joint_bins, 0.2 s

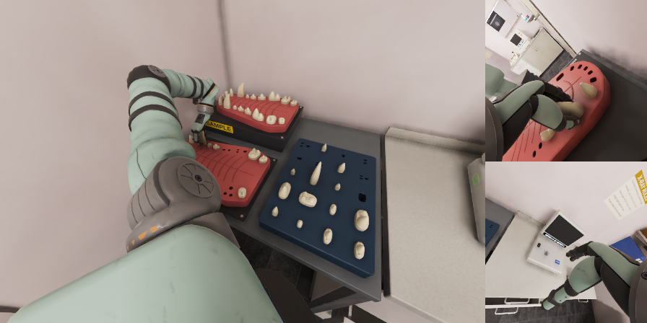R joints 146 67 -91 83 -109 115 -171, 429 -172 489, 0 0 -100, 100 0 0, 81, tips 13 -10 103, 18 89 104, 3 90 105. L joints 49 104 -86 65 -99 124 -44, 196 661 26, 0 0 -100, 82 57 0, 20, tips 14 -22 105, 21 -55 106, 6 -55 105. Torso joints 308. Base. Head 58 44. Camera 67 71 468, 33 62 -71, 85 -52 -5

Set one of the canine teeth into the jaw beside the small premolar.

128 129 128 129 128 128 128 255 128 128 128 128 128 128 128 128 128 130 131 129 130 125 131 127 78 128 132 128 128 124 128 128 124 128 128 128 128 128 128 128
